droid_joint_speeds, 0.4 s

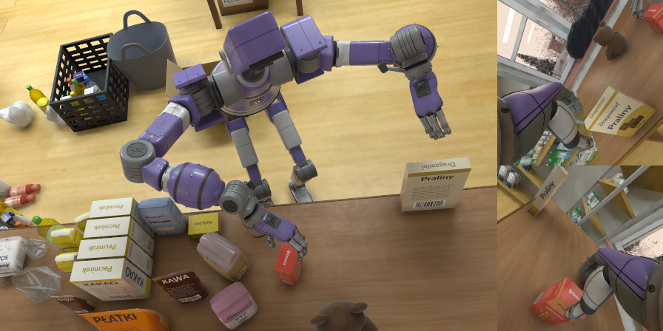R joints 150 46 -115 103 -96 36 -172, 617 -114 153, 29 -6 -96, 61 78 14, 73, tips 15 3 125, 21 91 126, 4 91 125, -12 92 122. L joints 110 64 -28 110 67 -97 -5, 534 360 322, 29 35 -89, -89 44 -12, 59, tips 15 -10 125, 21 -84 125, 4 -83 125, -13 -84 121. Torso joints 279. Camera 1094 -155 1303, -56 2 -83, 33 92 -20

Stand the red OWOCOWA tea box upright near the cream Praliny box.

[-0.22, 0.00, -0.04, -0.09, -0.15, -0.17, -0.04, 0.23, 0.000, 0.000, 0.000, 0.000, 0.000, 0.000, 0.000, 0.000, 0.000, 0.000, 0.000, 0.000, 0.00, 0.00, 0.00, 0.00, 0.00, 0.00, 0.00, 0.38, 0.000, 0.000, 0.000, 0.000, 0.000, 0.000, 0.000, 0.000, 0.000, 0.000, 0.000, 0.000, 0.000]
